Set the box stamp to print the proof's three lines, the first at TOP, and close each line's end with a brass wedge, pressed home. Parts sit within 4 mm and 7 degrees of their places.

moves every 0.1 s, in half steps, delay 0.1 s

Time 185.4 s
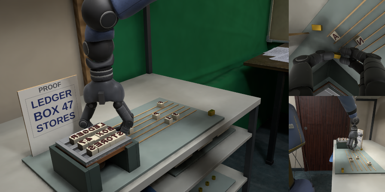C522 R469599422499600499600501499014t500481659i515516660m485518661e568463434

Rt500502498
Rt500503498i500499499
Rm500497499
hold
Rt500503499i500499500
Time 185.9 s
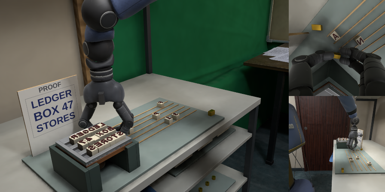C522 R469600422499600499600501499014t500481658i515516659m485518660e568463434

R499496497
R500482500
R502464501
R502442501501502498500
R500426500502506496500
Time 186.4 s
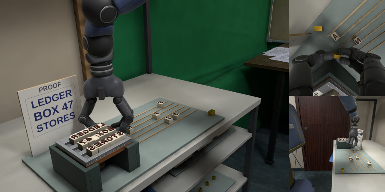C522 R469593422499600499600501499013t500481659i515515659m485518661e570460433

R494412490505514496500
R487408477507522492500e480450457
R477416458507530488500
R470432443506532485500
R466452433506532485500
